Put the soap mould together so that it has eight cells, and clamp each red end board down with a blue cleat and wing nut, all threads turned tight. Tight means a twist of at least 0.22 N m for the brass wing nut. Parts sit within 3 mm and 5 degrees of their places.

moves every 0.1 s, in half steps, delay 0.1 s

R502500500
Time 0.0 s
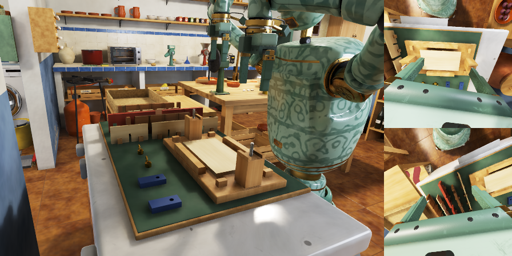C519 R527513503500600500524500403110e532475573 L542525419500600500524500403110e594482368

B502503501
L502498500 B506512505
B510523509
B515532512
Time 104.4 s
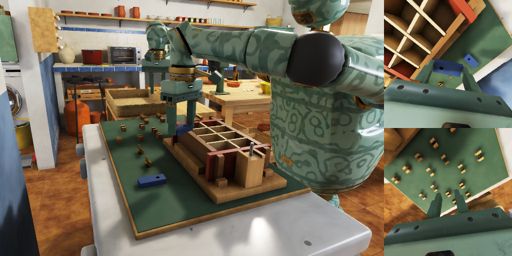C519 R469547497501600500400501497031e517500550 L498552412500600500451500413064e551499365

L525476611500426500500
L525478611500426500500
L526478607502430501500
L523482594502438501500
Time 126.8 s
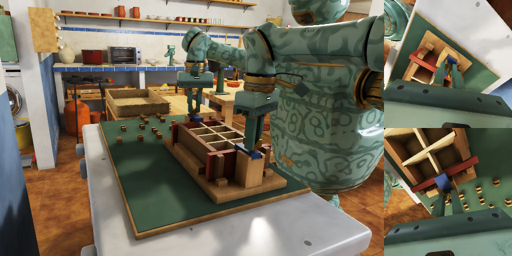C519 R504553456500600500400500499016e507502527 L537554384500600500417500444016e585499328

R500502500500602500500 L501500498500608500500
R500502500502602501500 L501500498500610500500
R500502500502602501500 L501500498500608500500
R500502500500602500500 L501500498500608500500
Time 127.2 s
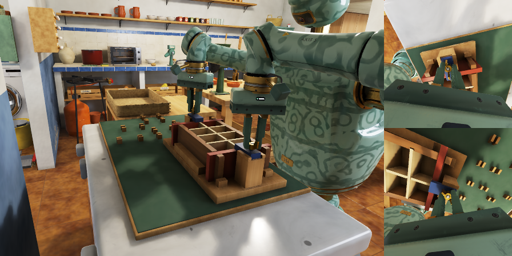C519 R504553456500600500428500569016e506506527 L537554384500600500403500524016e583506327

R500502500500602500500 L501500498501610498500
R500502500502602501500 L501500498501608498500
R500502500500602500500 L501500498500610500500
R500502500500602500500 L501500498500610500500
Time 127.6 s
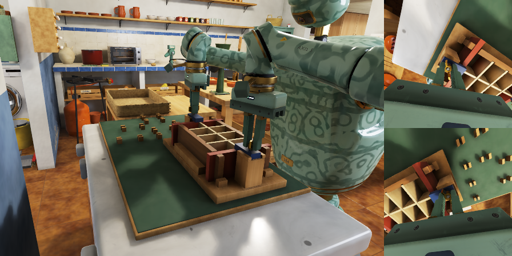C519 R504553456500600500487500599016e506509526 L537554384500600501444500583016e582511327

R500502500501602498500 L501500498498608499500
R500502500501602498500 L501502498498608499500
R500502500502602499500 L501502498500608500500
R500500500502602501500e496530493 L501502498500610500500e498510501
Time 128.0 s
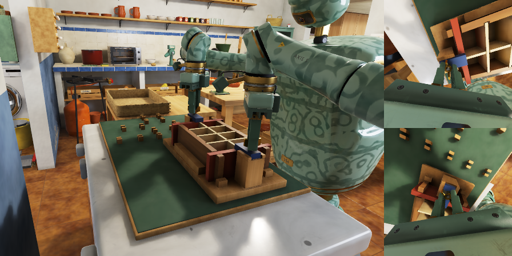C519 R504553456500600500567500574016e505514526 L537554384500600500533500594016e580520328

R500500500500602500500 L501502496498610499500e500496500
R500500500500602500500 L501500496499608498500e500496500
R500500500501602498500 L501500496499610498500
R500500500501602498500 L501500496498602499500
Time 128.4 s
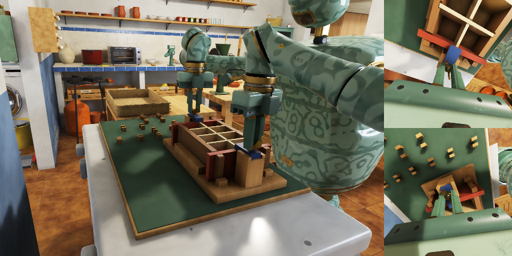C519 R504553456500600500600500506016e504520524 L537554384500600500592500538016e579521328

R500500500500602500500 L499500496500562500500
R500500500500594500500 L499500496498522499500
R500500500501558498500
R500500500500520500500
